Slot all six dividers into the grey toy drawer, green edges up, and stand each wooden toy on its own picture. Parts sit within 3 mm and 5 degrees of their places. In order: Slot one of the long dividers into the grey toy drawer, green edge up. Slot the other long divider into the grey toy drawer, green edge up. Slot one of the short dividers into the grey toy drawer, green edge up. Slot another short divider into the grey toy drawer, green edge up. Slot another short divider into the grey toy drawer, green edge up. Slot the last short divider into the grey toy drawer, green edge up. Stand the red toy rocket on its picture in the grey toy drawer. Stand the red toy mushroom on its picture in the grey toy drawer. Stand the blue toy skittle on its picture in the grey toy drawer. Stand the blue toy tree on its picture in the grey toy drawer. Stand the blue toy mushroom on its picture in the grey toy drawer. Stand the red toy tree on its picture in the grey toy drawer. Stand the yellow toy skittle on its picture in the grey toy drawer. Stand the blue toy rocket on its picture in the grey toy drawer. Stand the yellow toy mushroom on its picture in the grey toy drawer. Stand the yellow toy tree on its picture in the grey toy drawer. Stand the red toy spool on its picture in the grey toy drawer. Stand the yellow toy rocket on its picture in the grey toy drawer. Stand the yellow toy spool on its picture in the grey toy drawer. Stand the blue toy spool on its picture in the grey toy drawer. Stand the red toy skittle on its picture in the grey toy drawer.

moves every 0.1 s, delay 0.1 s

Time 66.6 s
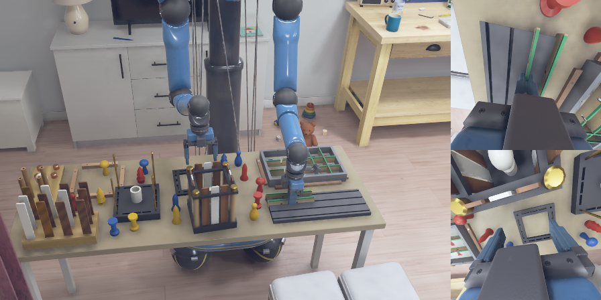C537 R483771596503599490401502486094e458744672 L569803577500600500486500599004e565737656

L500487500
L500475502500499500500
L501459505500496500500
L503456511500492500500
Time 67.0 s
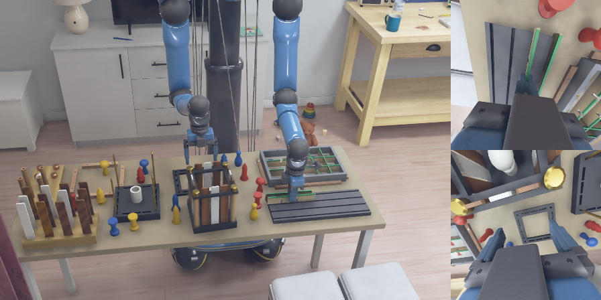C537 R483771596503599490401501486094e458744672 L569797577500600500485500599004e565737657

L505465517500487500500
L505478522501483500500
L506488524501481500500
L507496524501481500500
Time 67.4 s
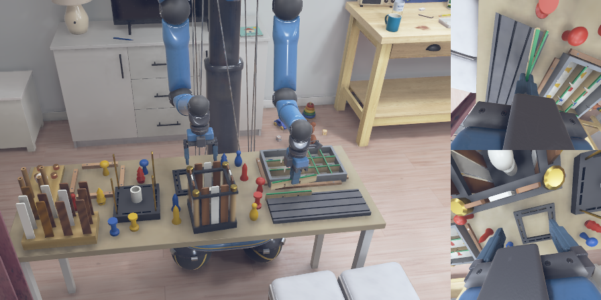C537 R483771596503599490401502486094e458744672 L570781585500600500464500593004e565740665

L506501524500481500500
L506503523500481500500
L506503523500481500500
L506502524500481500500
